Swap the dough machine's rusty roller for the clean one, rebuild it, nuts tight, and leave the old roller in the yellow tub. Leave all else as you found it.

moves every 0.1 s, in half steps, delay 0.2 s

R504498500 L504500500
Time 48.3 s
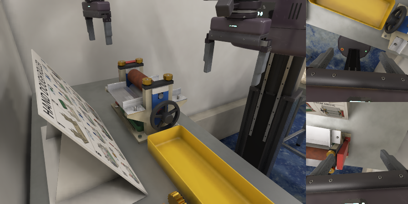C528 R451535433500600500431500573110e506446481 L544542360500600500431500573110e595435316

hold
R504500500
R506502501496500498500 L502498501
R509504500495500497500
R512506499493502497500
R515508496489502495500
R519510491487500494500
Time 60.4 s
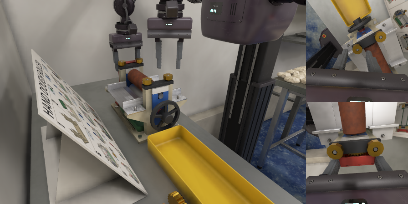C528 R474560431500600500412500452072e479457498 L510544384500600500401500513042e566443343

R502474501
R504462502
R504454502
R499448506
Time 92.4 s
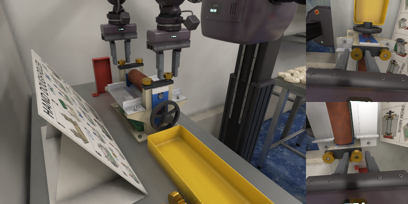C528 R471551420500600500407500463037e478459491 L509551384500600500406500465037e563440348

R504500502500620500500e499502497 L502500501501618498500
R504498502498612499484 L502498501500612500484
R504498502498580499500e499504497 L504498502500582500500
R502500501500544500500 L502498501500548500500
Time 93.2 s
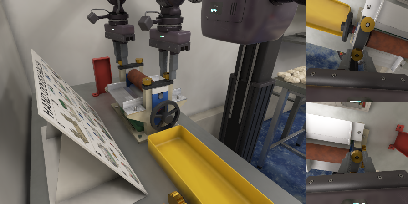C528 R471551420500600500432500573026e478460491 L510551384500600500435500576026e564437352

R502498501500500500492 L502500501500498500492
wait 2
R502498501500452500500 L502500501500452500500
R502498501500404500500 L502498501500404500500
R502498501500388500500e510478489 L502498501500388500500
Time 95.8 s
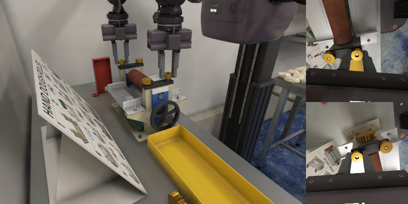C528 R471551420500600500593500536026e483450488 L510551384500600500594500535026e561457336

R502498501500386500500e498504499 L502500501500386500500e497494505
R502498501500386500500 L502500501500386500500
R502498501500396500500 L502498501500394500500e497512496
R502492501500436500500 L502494501500434500500
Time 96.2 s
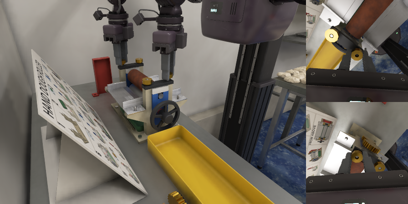C528 R471551420500600500534500594026e482450488 L510551384500600500534500594026e561456337

R502488501500476500500 L502490501
L502490501
hold
hold
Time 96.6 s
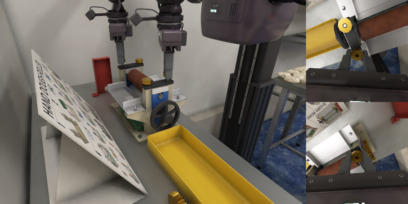C528 R471549420500600500494500600026e485447488 L510550384500600500495500600026e561458336

hold
R502490501 L502492501
R504482502 L502484501
R504474502 L502476501e505478509
R502470501500504500500 L504472502e508466515
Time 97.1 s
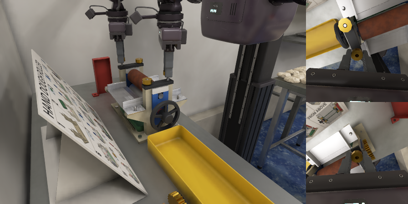C528 R471548420500600500494500600026e485447488 L509548384500600500495500600026e561457336

R501466498500518500500 L505472504500504500500e507472512
R502464496500536500500 L504476506500508500500e503486508
R501478489500562500500 L502484510500516500500e498490508
R500496487500586500500 L504492515500524500500
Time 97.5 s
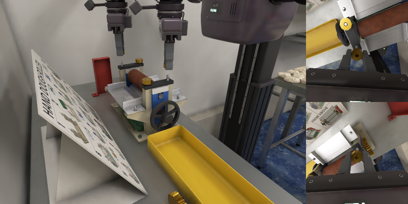C528 R471542420500600500504500600026e486445489 L510543385500600500497500600026e563452338

R501508485500598500500 L504500520500532500500
R498512486500602500500 L505506522500538500500
R500512487500604500500 L506512525500544500500
R501512487499604502500e487524485 L506514525500550500500
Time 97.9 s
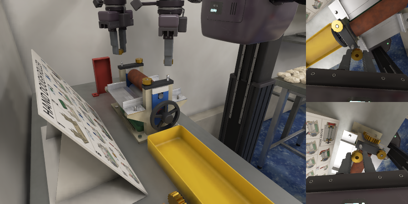C528 R470541416500600500564500576026e484448488 L510542388500600500518500598026e563450340

R502512490499604502500e489522486 L509516524500552500500
R501510487500604500500e487526485 L509518524500550500500
R501510487500604500500e495514482 L506522525500550500500
R499510488500604500500e498508481 L504528524502550501500
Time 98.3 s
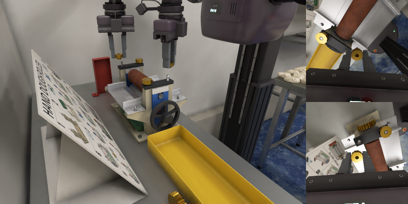C528 R470544414500600500600500508026e481453485 L511546393500600500553500585026e560449342

R499510488500606500500e494514484 L506536525502548501500
R501510487500606500500e498508481 L506542525500542500500
R501512487500604500500e497512483 L506544520500532500500
R501510489500604500500e497512483 L505542513499520502500
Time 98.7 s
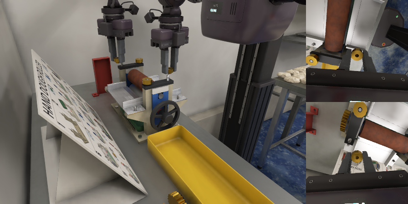C528 R469547411500600500575500434026e480456482 L512553399500600500580500560026e555450345

R501510489500604500500e497510483 L504536506499510502500e479526501
R501510487500604500500e498512481 L503530504500504500500e483526499
R502512486500606500500e500510480 L502530501e487522500
R501514485500606500500e496516480 L503528499e488518501
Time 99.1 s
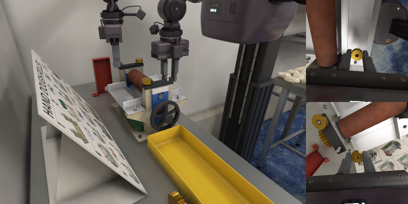C528 R469549408500600500506500400026e479458479 L512562401500600500588500548026e550455348

R501520485500604500500e494524480 L504522500e490514502
R501532487500598500500e496522476 L502518501
R501546489500576500500e496528476 L502512501
R502556492500552500500 L502508501500500500516
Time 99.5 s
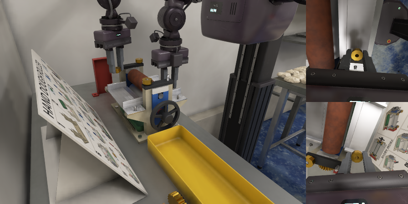C528 R469554404500600500433500426026e478461476 L512568401500600500588500548026e547458348

R502550496500528500500
R500536500 L502500501
R502524501499500502500 L504500502
R504518502
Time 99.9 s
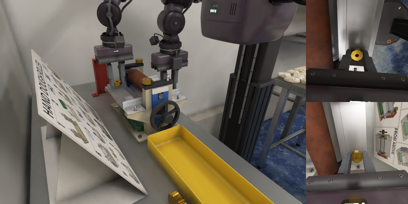C528 R468565403501600500412500453026e477468472 L512570401500600500588500548034e546460349

R504510502
R504506502500500500516
R502504501
R502502501
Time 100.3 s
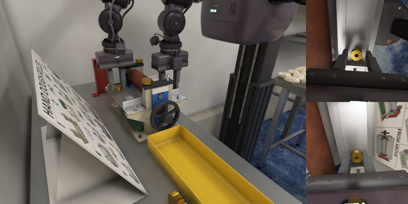C528 R468569403500600500412500452026e476471472 L512570401500600500588500548042e546460349

hold
hold
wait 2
R502488501 L502488501
R502478501 L502478501
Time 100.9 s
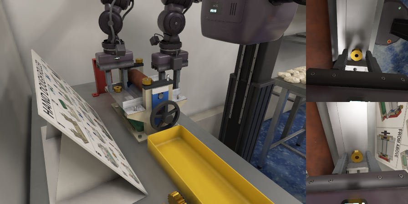C528 R468570403500600500412500452042e476471472 L512570401500600500588500548042e546460349

R504470502 L502470501
R504464502 L504464502
R502456501 L502458501
R502454501 L503452499500504500500
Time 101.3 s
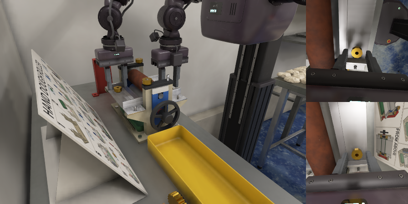C528 R468566403500600500412500452042e477469472 L512566401500600500588500548042e548458348

R505456504500504500500e507476503 L498442495500520500500e524464500
R508462511500510500500e506476507 L493438488500542500500e530458503
R515464520500522500500e508470515 L489450481500568500500e527462504
R522464528500534500500e507470523 L486468478500590500500e521470508
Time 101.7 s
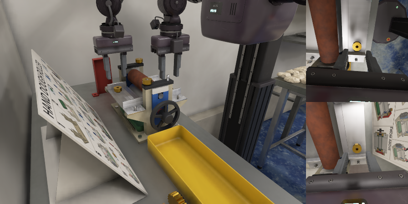C528 R468556403500600500412500453042e478464474 L512555401500600500591500542042e552452347

R524470533500544500500e509470528 L484480477500600500500e515474511
R525476536500550500500e506478529 L484486477500602500500e512476512
R525480536501552498500e501492531 L486490478500604500500e511478514
R524482533501552498500e502492529 L488492479500604500500e508478515
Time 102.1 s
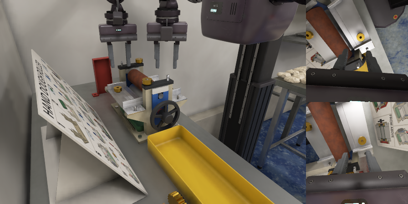C528 R472549409500600499403499476042e479457480 L509547396500600500598500481042e558444349

R525484532500554500500e505484527 L488492479500604500500e508478517
R525484532500554500500e505486527 L488490479499604502500e507478519
R526484534500552500500e509484528 L490490480499602502500e508480521
R526484534500550500500e511484529 L488492479500602500500e505486518
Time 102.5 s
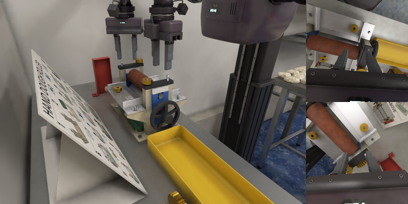C528 R477545416500600499401500516042e480454488 L505545391501600500556500417042e560439352

R525486532501548498500e505494527 L488492479500604500500e500498504
R523488531501544498500 L487492481500604500500e497508492
R519494525500534500500 L488492479500602500500e494514484
R516502518500524500500 L488490479500602500500e494514484
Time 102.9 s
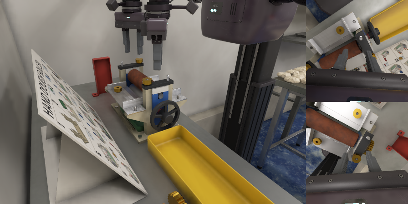C528 R482542423500600499415500552042e482451495 L502544386500600500481500402042e562436355

R512508512500516500500 L487490476500604500500e495510491
R507510508 L487492476500602500500e495508496
R505506504500502500500 L487492476500598500500e494510493
L487494476500590500500e491514491
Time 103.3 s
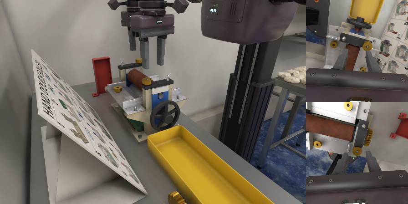C528 R485542428500600499427500568042e482453500 L498542381500600500417500444042e562438352

L491508482500564500500e487520490
R503500499 L494518489500538500500e486518493
L498514495500520500500
hold
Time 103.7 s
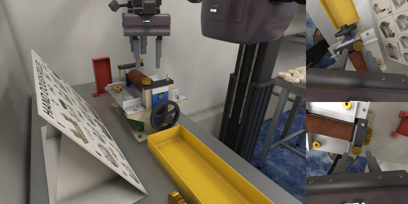C528 R486543428500600499428500569042e482453500 L495542377500600500400500504042e561441350

hold
hold
hold
R503510499 L502512501
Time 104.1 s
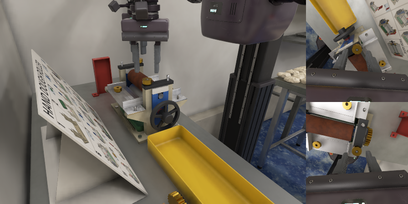C528 R486544428500600499428500569042e482453500 L495544376500600500401500513042e560441350

R503524499 L502524501
R502530501 L502530501
R502530501 L502528501e485524489
R502522501 L504522502e487526485
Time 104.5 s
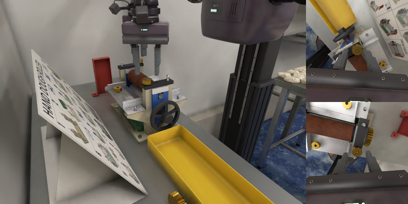C528 R486546428500600499428500569042e481454499 L495546376500600500401500513042e559443350

R503512499500502500466 L504514500500500500466e490520489
R504506500 L504508500e494512495
R504504502
hold
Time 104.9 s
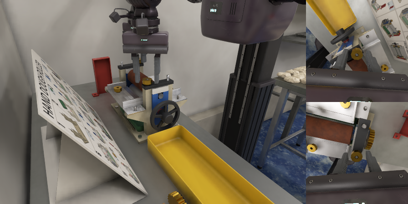C528 R485551428500600500428500569042e479457498 L495552376501600500401501513042e556447347

hold
hold
hold
hold
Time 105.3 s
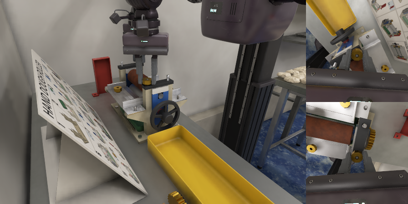C528 R486552428500600500428500570026e479457498 L495552376500600500401500513026e556448347

R502498501500450500500 L504500502500454500500
R502498501500400500500e507484490 L504500502500408500500
R502498501500382500500 L502500501500390500500
R502498501500380500500e510480489 L502498501500388500500
R502498501500380500500 L502500501500390500500
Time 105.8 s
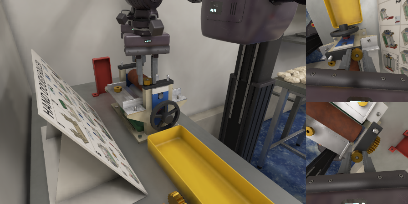C528 R486552428500600500404500529026e480455498 L495552376500600500405500470026e556450345

R502498501499382502500e511480490 L502500501500390500500
R502498501499382502500 L502500501500390500500
R502498501500382500500e511480490 L502500501500390500500
R502498501500382500500 L503500499500390500500e494520495
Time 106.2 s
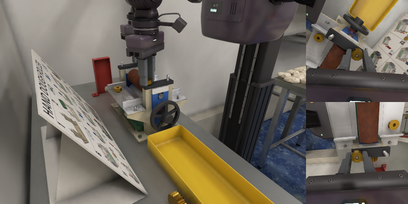C528 R486552428500600500418500442026e482451496 L495552376500600500459500409026e556456341

R502498501500382500500e502496496 L503500499500390500500e496502503
R502498501500382500500 L503500499500390500500
R502498501498382499500 L502500501500390500500e497502501
R502498501498382499500e497504501 L503500499500390500500e496498505
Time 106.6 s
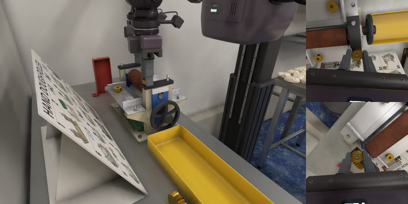C528 R486552428500600500494500400026e484448495 L495552376500600500540500408026e555459339

R502498501500382500500 L503500499500390500500e498496504
R502498501498382499500e496506500 L503498499500390500500e496500503
R502498501498382499500 L503498499500390500500e495506502
R502498501498380499500e497504501 L503500499500390500500e496500503
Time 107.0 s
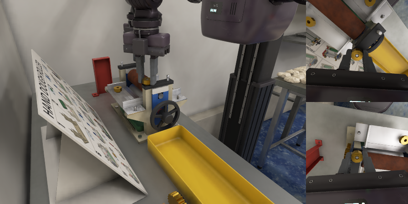C528 R486552428500600500574500433026e485447494 L495552376500600500595500468026e556459339

R502498501498380499500e495510502 L503500499500390500500
R502498501498382499500 L503500499500390500500e496500503
R502498501500382500500e498504499 L504500500500390500500
R502498501500382500500 L504500500500390500500e496502503
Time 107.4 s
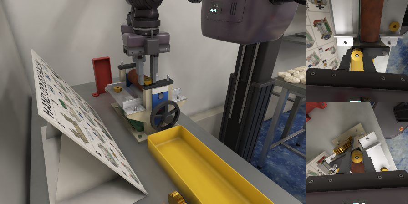C528 R486552428500600500599500517026e484447495 L495552376500600500587500549026e555460339

R502498501500388500511 L504500500500390500500e496500505
R502498501500422500500e496504498 L504500500500390500500e495504502
R502498501500460500500e487520505 L504500500500396500511e496500503
R502498501500484500500 L504500500500428500500
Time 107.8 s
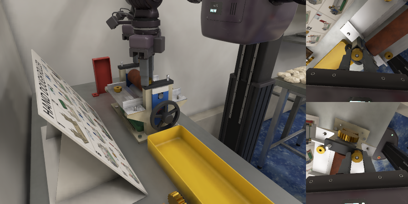C528 R486552428500600500553500585026e485446495 L495552376500600500522500598026e555459339

L504500500500462500500
L504500500500484500500
L502498501
hold
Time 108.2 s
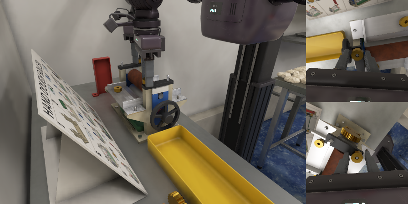C528 R486552428500600500543500590037e484448496 L495552376500600500475500597037e555460339

R502500501
hold
hold
hold
R504498502500550500500 L502498501500548500500e498486510
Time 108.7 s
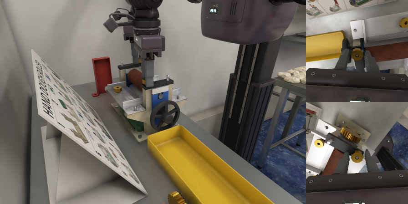C528 R486552428500600500543500590037e484448495 L495552376500600500475500597037e555460339

R504498502500600500500 L502498501500596500500
R502500501500618500500 L502498501500612500500
R502500501500618500500 L504500502500614500500e499476517
R502498501500618500500 L502498501500614500500
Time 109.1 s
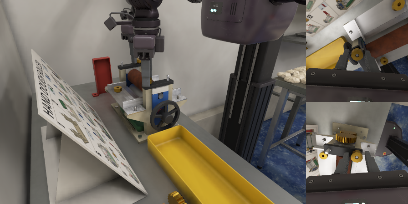C528 R486552428500600500580500560037e483450496 L495552376500600500521500598037e556457340

R502498501500618500500e491518500 L503498499500614500500
R503498499500618500500 L502498501500612500500
R504498500500618500500 L502498501500612500500e498474523
R502500501500618500500 L503498499500614500500
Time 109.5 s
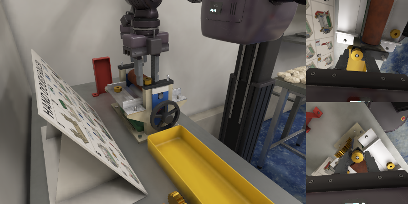C528 R486552428501600500597499474037e480455497 L495552376500600500588500547037e556452343

R502500501502618501500e493516497 L504498500500614500500e498492508
R502498501502618501500e501496494 L504500502500614500500e497508496
R503498499500618500500e504492497 L502500501500614500500
R504498500500618500500 L503500499500612500500e496500503
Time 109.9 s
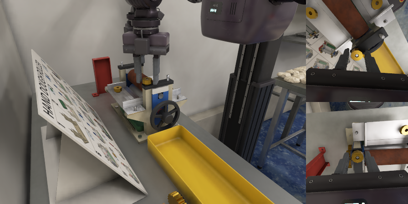C528 R486552428501600500540500408037e478459498 L495552376500600500593499464037e556447347

R504500502500618500500e500500496 L504498500500612500500
R502500501500618500500e501496494 L502498501502614501500e498504499
R502498501500618500500 L502498501502614501500e496510494
R503498499500618500500e495512497 L503500499500614500500e496506498
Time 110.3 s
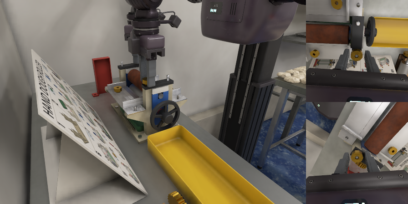C528 R486552428500600500453500412037e479458498 L495552376500600500533499406037e556447348

R503500499502618501500e501496494 L503498499500614500500e496504500
R503498499500618500500 L502498501500612500500
R504498502500618500500e496508498 L502498501500612500500e496500503
R503500504500618500500e502494496 L504498502500614500500e496508498
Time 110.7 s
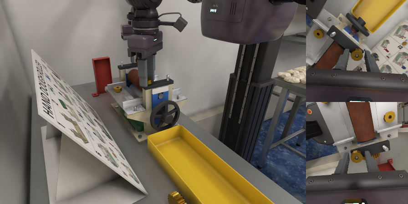C528 R486552428500600500402500481037e479458498 L495552376500600500450500414037e556448347

R502498501500612500484e503492495 L502500501500614500500e496504498
R503498499500580500500 L503500499500614500500e496504500
R503500499500544500500 L503498499500614500500
R502500501500520500500 L502498501500614500500
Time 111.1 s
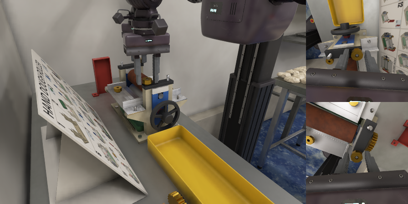C528 R486552428500600500421500561037e479458498 L495552376500600500402500482037e556447347

L504498502500606500484
L504498502500574500500
L502498501500540500500
L502500501500516500500
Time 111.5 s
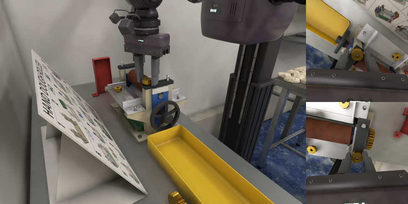C528 R486552428500600500430500571026e478459498 L495552376500600500419500558037e557444350

R502498501500500500492
hold
hold
L504500500500500500492
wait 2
R504498502500450500500 L504498502500454500500
R504498502500400500500e506484496 L502498501500408500500
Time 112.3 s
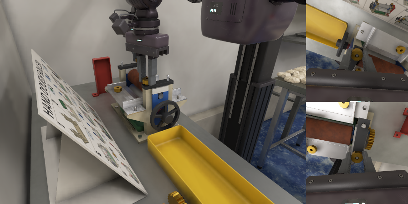C528 R486552428500600500430500571026e478459498 L495552376500600500426500567026e557443351

R502498501500382500500 L502498501500392500500
R502498501500382500500e508482493 L502498501500392500500
R502498501500382500500 L502498501500390500500
R502498501500382500500e510480494 L502498501500390500500
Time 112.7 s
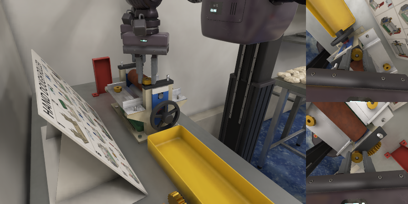C528 R486552428500600500400500509026e480456498 L495552376500600500400500509026e556447348

R502498501500382500500 L502498501500392500500
R502498501500382500500 L502498501500392500500
R502498501500380500500e511480492 L502498501499392502500
R502498501500380500500 L502498501499392502500
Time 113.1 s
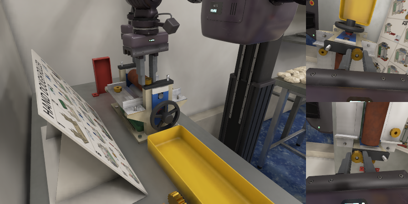C528 R486552428500600500431500428026e482452497 L495552376500600500426500433026e556453343

R502498501500382500500e513478491 L502498501500392500500
R502498501500382500500e505490494 L502498501500392500500e495520491
R502498501500382500500 L502498501499390502500e497502501
R502498501500382500500e503494495 L503498499500390500500
